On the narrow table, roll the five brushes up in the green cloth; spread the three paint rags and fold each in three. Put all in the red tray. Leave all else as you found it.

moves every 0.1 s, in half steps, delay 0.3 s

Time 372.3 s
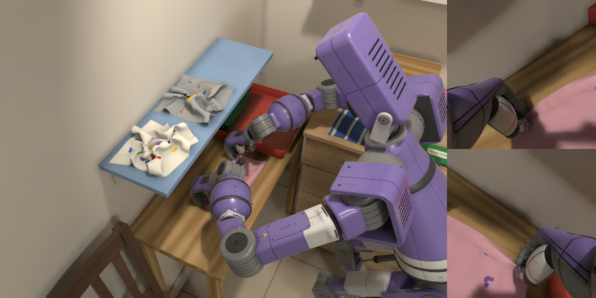C547 R499788507501600499415501552000t516543620i521557623m504558623r488558622e585738534 L473788462501600499591499460005t515462623i521443625m504441625r487444622e502729377

Rt502511496i500490497r500498500 L501506497t500497501i500505500m500505500r500505499
Rm501497499 Lt500495500i500507499m500505500
Ri499490497r500498500 Lt500494499i500508498m500506499
Rt502511495i499489496m500496499 Lt500498499i499504499m500507499
Lt501488496i498510497m501505498
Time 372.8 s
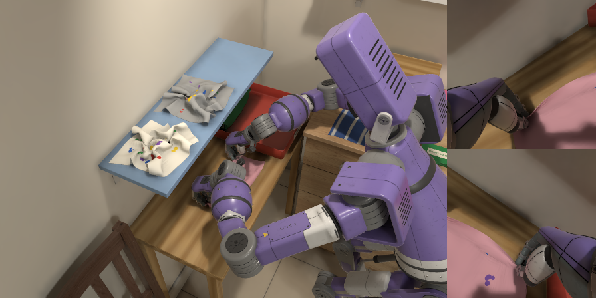C547 R499788507501600499415501552000t516545620i521557624m504556623r488555622e585738535 L473788462500600500591499460000t515460625i521446627m504446626r487452621e502729377

Rt502512495r500499500 Lt502479492i498515494m501506496
Ri499489496 Lt503472489i498518493m501507495
hold
R500502500r500499500
Rt502512495m501496499 Li493512495
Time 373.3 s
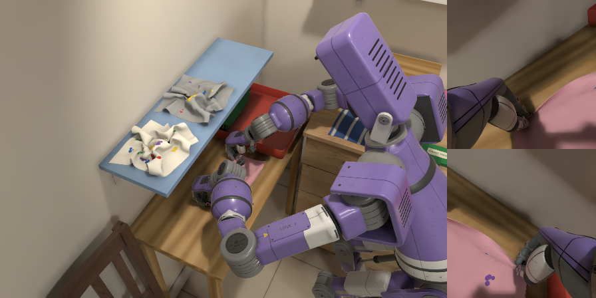C547 R499788507501600499415501552000t516545621i522556625m504555624r488553622e585738535 L473788462500600500591499460000t515460625i522447626m504448626r487453621e502729376

hold
hold
Ri498488496r500499500 Li500515494
hold
Rt502513495 Lm501511495
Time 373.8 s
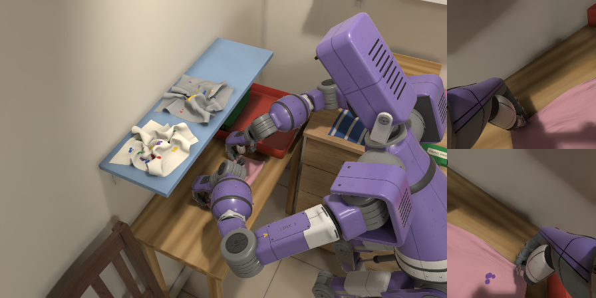C547 R499788507501600499414501552000t516545621i522556625m504555624r488552622e585738535 L473788462500600500591499460000t510456624i518450625m504447626r487453621e502729377

Rm500496498 Li495510495
Ri500488495m500495498r500499500 Li494509496
Rt502514494i500487495
R501500502 L499504498i496510495
R501494502 L501498497i499512495
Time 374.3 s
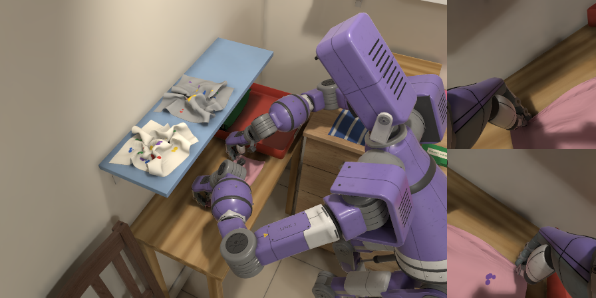C547 R499788507501600499414501552000t515545621i520556625m504555624r488551622e585738535 L473788462500600500591500460000t513456624i525455624m504446626r487453621e502729377

R501490502 L501492497
R501486502m500495498 L501486497
R503480501503498505500 L502480496503502505500
R503476498506496510500r500499500 L506476494506502510500
R507474496507496512500m501495498 L510474494506502513500
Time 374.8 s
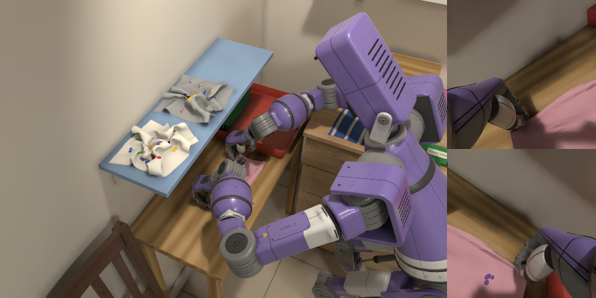C547 R500787507501600499415501552000t516546621i522555625m504555624r488551622e585738535 L474787461501600499591499460000t511456624i523454624m504446627r487453621e502729376

R508474498507496512500 L512474493506502513500
R506482499505498509500 L509482495
Rt502514494 L503494498502502503500
hold
Ri498487495
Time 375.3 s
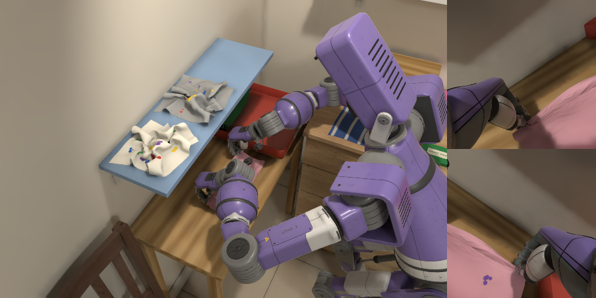C547 R500780506492600505413490549000t516546621i522555625m504554625r488550622e587737537 L476780460491600504590510458000t512456624i523454624m504446627r487453621e503728372

R500500500 L500498500
R505486497503498505500e504490507 L505486497503500505500
R511470495506498513500m500494497e510488513 L512470493506500513500
R515460493508498516500 L515462491507502515500e503486482
R516460492509498515500 L516460492508502516500
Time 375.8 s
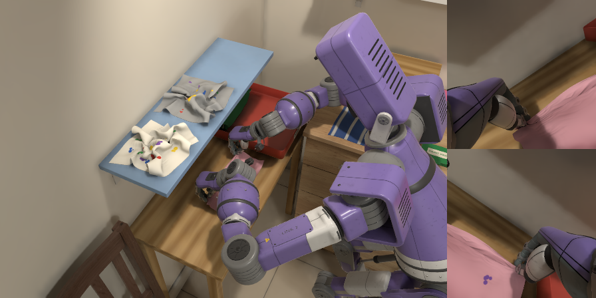C547 R501779506491599505413489549000t516546622i522555626m504554625r488550622e588737537 L476779460490599505590511458000t512456624i523454624m504446627r487453621e503727371

R514460492509500515500i498486494 L514458492508502516500
R512460493509500515500 L514460492508502516500
R511456495508498514500 L512456493508500516500
R510456496506498513500 L510456494506500513500
R508452498507498515500 L509452495506502513500
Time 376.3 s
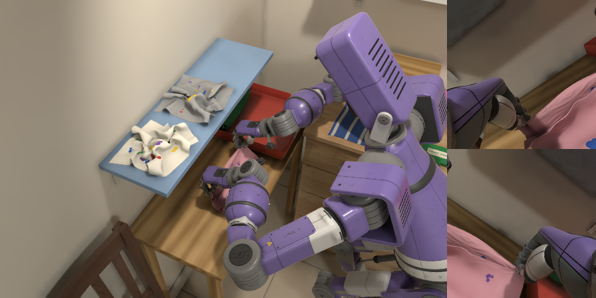C547 R504768504476596513416472546000t516546622i522555626m504554625r488550622e591734540 L479768458475596512586528458000t512456624i523454624m504446627r487453621e504725367

R507452496508498514500e500484507 L509452495507502515500e501484490
R508452498508500514500e498480508 L509452495507502515500e499482491
R506454499507500512500 L507454496506502513500
R504468500504500507500 L503468498505502509500
L502488499502500503500
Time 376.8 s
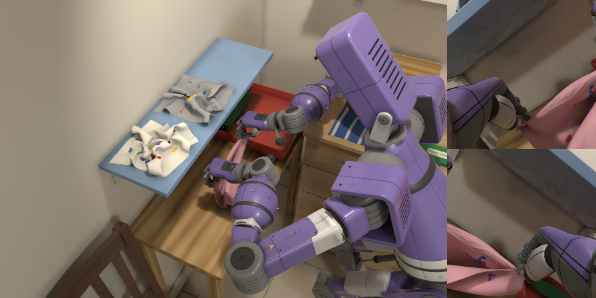C547 R506755503463591519419458542000t515546622i522555626m504554625r488550622e592732542 L482755457462591519581542459000t512456624i523454624m504446627r487453621e504722363

hold
R498500501500500500500
R500500500
hold
hold
